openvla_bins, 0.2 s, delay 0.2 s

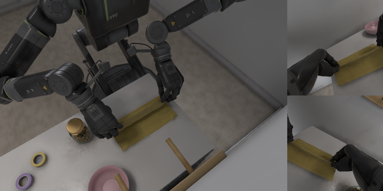R -86 101 638, 25 43 87, 56 67 -49, 0, tips 16 41 125, 24 51 126, 3 49 126, -13 47 121, -28 49 109. L 70 10 690, -8 70 71, -55 -62 56, 0, tips 14 -40 125, 21 -52 126, 4 -52 126, -13 -47 121, -27 -49 109. Camera 660, -3 -52 -85

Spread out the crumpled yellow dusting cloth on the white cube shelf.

134 140 132 120 133 127 0 129 134 124 127 125 126 128 126 127 128 128 128 128 128 128 134 140 131 125 131 126 0 129 122 125 127 131 126 128 129 127 128 128 128 128 128 128
